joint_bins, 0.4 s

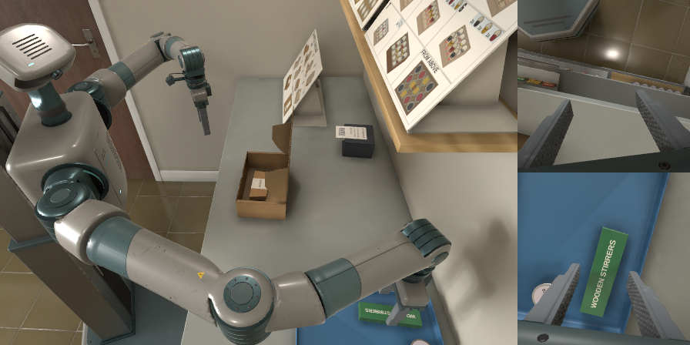R joints 89 50 -86 56 -92 93 -155, 710 -540 72, -1 1 -100, 33 95 1, 64. L joints 89 56 -74 137 -79 101 -98, 420 258 137, 0 0 -100, -1 100 0, 85. Torso joints 608. Base. Camera 352 -789 845, 18 70 -69, 95 -29 -5

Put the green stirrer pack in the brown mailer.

128 127 128 126 128 128 128 127 128 128 128 128 128 128 128 169 128 128 128 128
